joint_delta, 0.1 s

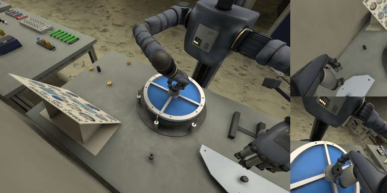R joints 88 0 -81 71 122 -95 -82, 421 102 145, 0 -1 -100, -92 39 0, 32, tips 15 24 124, 24 71 125, 6 71 125, -10 42 56, -22 42 51. L joints 117 81 -97 100 85 -74 20, 520 451 243, 0 0 -100, -100 -1 0, 24, tips 15 -27 125, 24 -66 126, 6 -66 125, -10 -40 66, -22 -39 60. Torso joints 603. Base. Camera 812 346 641, -38 -47 -80, -79 61 1

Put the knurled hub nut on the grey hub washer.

R494502498503496504498485t501519495i499490498m500489497r500500500l501500500 L500500500500500500500501t500500500i500500500m500500500r500500500l500500500 B500500500
